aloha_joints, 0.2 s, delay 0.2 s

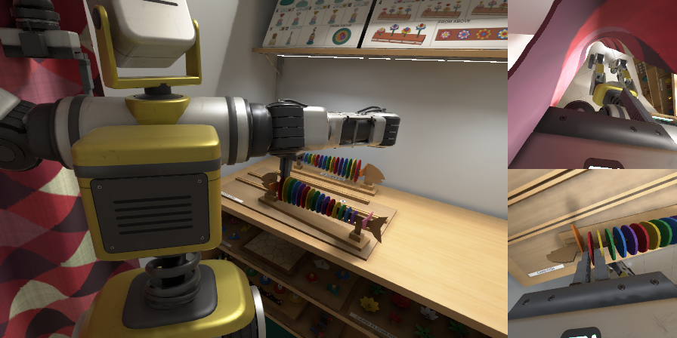R joints 70 76 -75 111 -96 87 91, 387 -362 139, 0 0 -100, -84 -55 0, 9. L joints 17 133 37 130 157 -95 52, 186 212 433, 0 0 -100, 0 -100 0, 110. Torso joints 439. Base. Camera -441 -54 520, 90 -21 -38, -21 -98 3
[0.294, 2.317, 0.649, 2.268, 2.743, -1.656, 0.910, 1.00, 1.215, 1.326, -1.314, 1.929, -1.683, 1.516, 1.584, 0.08, 0.439, 0.000, 0.000, 0.000]

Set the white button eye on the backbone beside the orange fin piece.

[0.294, 2.316, 0.649, 2.270, 2.743, -1.655, 0.911, 1.00, 1.284, 1.413, -1.337, 1.941, -1.694, 1.514, 1.477, 0.27, 0.439, 0.000, 0.000, 0.000]
